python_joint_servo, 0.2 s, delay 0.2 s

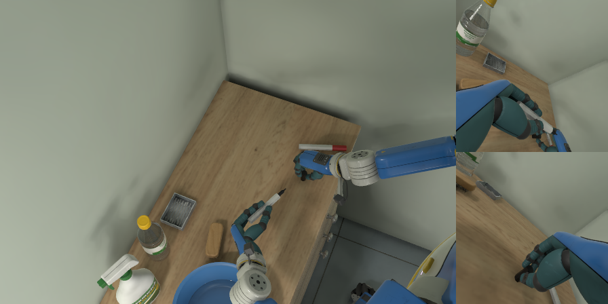R joints 16 33 -52 88 -14 -38 67, 540 -133 817, 23 4 -97, 96 16 24, 8, tips 15 33 124, 24 56 126, 7 56 125. L joints -5 21 -17 99 73 -35 51, 504 69 971, 14 -99 -8, -86 -16 49, 5, tips 15 -35 124, 24 -54 126, 5 -56 125. Torso joints 787. Base. Camera 119 457 2247, 38 -30 -87, -71 -70 -7
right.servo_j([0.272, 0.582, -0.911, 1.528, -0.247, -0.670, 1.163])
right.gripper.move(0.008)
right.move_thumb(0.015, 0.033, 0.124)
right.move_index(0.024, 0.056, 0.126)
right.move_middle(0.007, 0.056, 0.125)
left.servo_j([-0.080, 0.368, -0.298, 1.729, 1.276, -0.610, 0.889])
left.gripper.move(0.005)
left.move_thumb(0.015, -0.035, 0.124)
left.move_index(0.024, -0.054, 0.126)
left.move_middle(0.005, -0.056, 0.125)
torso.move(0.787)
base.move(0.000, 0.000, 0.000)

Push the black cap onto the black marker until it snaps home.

right.servo_j([0.275, 0.596, -0.911, 1.561, -0.227, -0.692, 1.151])
right.gripper.move(0.000)
right.move_thumb(0.017, 0.052, 0.118)
right.move_index(0.022, 0.047, 0.122)
right.move_middle(0.006, 0.051, 0.122)
left.servo_j([-0.081, 0.368, -0.298, 1.730, 1.275, -0.610, 0.890])
left.gripper.move(0.000)
left.move_thumb(0.019, -0.056, 0.116)
left.move_index(0.021, -0.041, 0.121)
left.move_middle(0.006, -0.047, 0.120)
